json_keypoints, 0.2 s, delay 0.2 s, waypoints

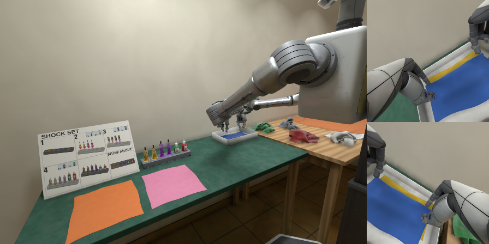R 710 -208 82, -14 9 -99, 99 -1 -14, 12, tips 15 31 134, 17 70 136, 7 48 80, -11 43 71. L 709 -33 81, -13 -8 -99, -99 0 13, 11, tips 15 -31 134, 17 -70 135, 7 -47 80, -11 -43 71. Base. Camera -236 790 482, 87 -43 -25, -46 -89 -6
{"right": {"points": [726.6, -219.6, 200.7, 694.7, -208.4, 84.5, 726.0, -208.6, 80.2], "thumb": [15.3, 31.0, 134.5], "index": [16.7, 70.1, 135.6], "middle": [6.6, 47.5, 79.9], "ring": [-10.6, 43.1, 71.2]}, "left": {"points": [725.2, -22.7, 199.8, 693.7, -32.6, 83.4, 724.7, -32.8, 79.3], "thumb": [15.3, -31.2, 134.5], "index": [16.6, -70.0, 135.4], "middle": [7.2, -47.3, 80.2], "ring": [-10.8, -43.2, 71.4]}, "base": [0.0, 0.0, 0.000]}

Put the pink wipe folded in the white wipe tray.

{"right": {"points": [693.2, -209.8, 219.7, 647.3, -198.8, 106.0, 701.7, -199.2, 97.4], "thumb": [12.3, 14.3, 134.5], "index": [15.8, 87.5, 135.7], "middle": [6.3, 47.4, 79.0], "ring": [-10.6, 43.9, 70.7]}, "left": {"points": [691.5, -15.8, 218.9, 647.2, -26.3, 104.6, 701.6, -26.5, 96.7], "thumb": [12.3, -14.6, 134.5], "index": [16.2, -87.9, 135.5], "middle": [7.1, -46.5, 79.0], "ring": [-10.8, -44.1, 71.0]}, "base": [0.0, 0.0, 0.001]}
